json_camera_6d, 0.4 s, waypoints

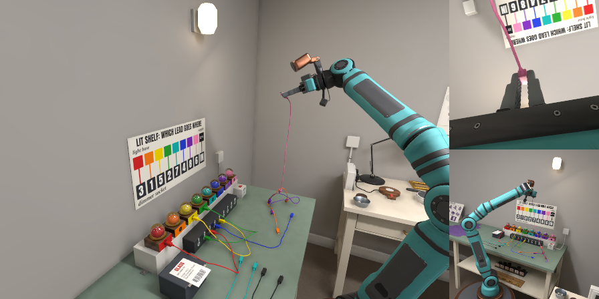R 260 -234 980, -84 24 50, -44 26 -86, 12. Camera 681, 1 -96 -29
{"arm": {"position": [0.260, -0.234, 0.980], "rotation": [0.332, 0.936, 0.117, -0.436, 0.262, -0.861], "gripper": 0.012}}

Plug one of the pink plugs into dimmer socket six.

{"arm": {"position": [0.260, -0.235, 0.980], "rotation": [0.334, 0.936, 0.114, -0.438, 0.261, -0.860], "gripper": 0.000}}
